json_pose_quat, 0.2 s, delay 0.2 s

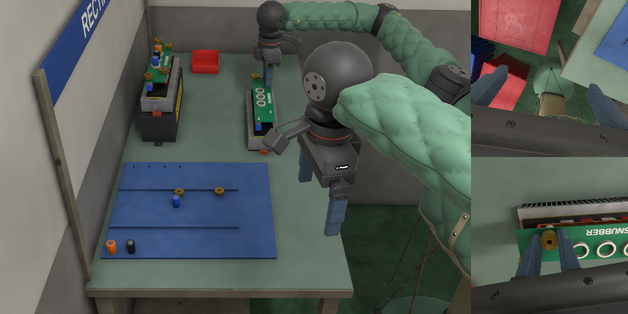R 456 -605 117, 0 0 -100, 4 100 0, 22. L 607 208 368, 0 0 -100, 0 -100 0, 110. Base. Camera 853 728 876, -17 -77 -61, -98 21 2
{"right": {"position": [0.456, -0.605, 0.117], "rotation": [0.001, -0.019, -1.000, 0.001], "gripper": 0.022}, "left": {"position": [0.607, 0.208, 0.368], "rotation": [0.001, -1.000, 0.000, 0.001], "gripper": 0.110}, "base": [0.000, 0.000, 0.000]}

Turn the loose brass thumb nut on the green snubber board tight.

{"right": {"rotation": [0.002, -0.448, -0.894, 0.001], "gripper": 0.000}, "left": {"position": [0.606, 0.208, 0.368], "rotation": [0.000, -1.000, 0.000, 0.001]}}
